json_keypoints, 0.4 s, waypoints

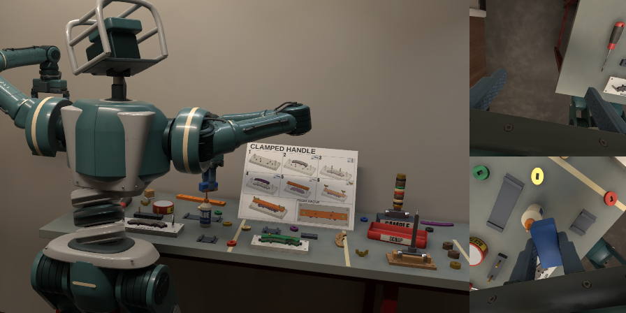R 325 -184 960, 1 -1 -100, -69 -72 0, 29. L 368 430 1156, 0 0 -100, 0 -100 0, 110. Base. Camera -1151 -572 1388, 96 20 -21, 21 -98 5
{"right": {"points": [323.8, -183.1, 1080.5, 342.3, -166.2, 960.5, 307.9, -201.8, 960.4]}, "left": {"points": [367.5, 430.3, 1275.7, 367.6, 365.5, 1155.6, 367.5, 495.5, 1155.8]}, "base": [0.0, 0.0, 0.000]}

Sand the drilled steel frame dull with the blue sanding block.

{"right": {"points": [312.4, -81.1, 1061.2, 320.3, -62.5, 941.3, 306.6, -99.7, 941.2]}, "left": {"points": [367.6, 430.5, 1275.4, 367.7, 365.5, 1155.4, 367.6, 495.5, 1155.4]}, "base": [-0.6, -0.6, 0.000]}
